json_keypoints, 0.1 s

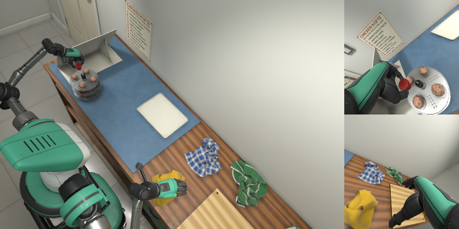R 378 -387 304, 21 -11 -97, 88 -41 24, 96, tips 15 -12 123, 21 106 124, 4 106 125, -13 107 122, -28 104 102. L 438 519 246, 1 0 -100, -100 0 -1, 17, tips 15 -25 124, 16 -68 125, 6 -45 63, -10 -43 56, -22 -42 51. Base. Camera 116 -484 1354, 42 31 -85, 74 -66 13
{"right": {"points": [352.7, -374.7, 420.5, 327.2, -363.6, 290.2, 429.4, -411.1, 317.7], "thumb": [15.0, -12.0, 123.1], "index": [21.1, 105.7, 124.2], "middle": [4.0, 106.2, 125.3], "ring": [-12.5, 106.7, 121.6], "little": [-28.1, 104.4, 102.2]}, "left": {"points": [437.3, 518.4, 365.9, 420.1, 518.5, 245.7, 456.8, 518.6, 246.0], "thumb": [15.2, -24.8, 124.1], "index": [15.5, -68.4, 125.2], "middle": [6.2, -44.7, 62.7], "ring": [-9.9, -43.3, 55.6], "little": [-21.9, -42.0, 50.5]}, "base": [0.0, 0.0, 0.000]}

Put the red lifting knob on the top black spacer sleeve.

{"right": {"points": [352.7, -374.6, 420.5, 327.1, -363.6, 290.2, 429.4, -411.0, 317.7], "thumb": [14.9, -11.9, 123.1]}, "left": {"points": [437.1, 510.3, 364.5, 427.3, 510.5, 244.4, 449.2, 510.5, 244.6], "thumb": [16.3, -39.1, 120.5], "index": [17.2, -54.6, 121.4], "middle": [6.2, -44.7, 62.6], "ring": [-10.2, -42.7, 55.9], "little": [-21.6, -42.1, 50.4]}, "base": [0.0, 0.1, 0.000]}
